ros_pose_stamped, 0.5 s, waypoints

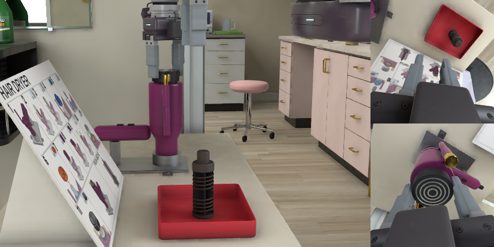R 462 -15 227, 0 0 -100, 78 62 0, 63. L 417 233 313, 0 0 -100, -30 95 0, 30. Base. Camera 500 1253 361, -6 -98 -20, -100 7 0
right_pose: {position: {x: 0.4624, y: -0.0145, z: 0.2271}, orientation: {x: 0.435, y: 0.900, z: 0.002, w: 0.000}}
right_gripper: {position: 0.0627}
left_pose: {position: {x: 0.4171, y: 0.2327, z: 0.3127}, orientation: {x: 0.150, y: -0.989, z: 0.002, w: 0.000}}
left_gripper: {position: 0.0302}
base: {forward: 0.0000, left: 0.0000, turn_left: 0.000}

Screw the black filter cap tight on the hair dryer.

right_pose: {position: {x: 0.4624, y: -0.0147, z: 0.2260}, orientation: {x: 0.831, y: 0.556, z: 0.005, w: -0.002}}
right_gripper: {position: 0.0527}
left_pose: {position: {x: 0.4169, y: 0.2324, z: 0.3128}, orientation: {x: 0.150, y: -0.989, z: 0.001, w: 0.000}}
base: {forward: -0.0001, left: 0.0001, turn_left: 0.000}
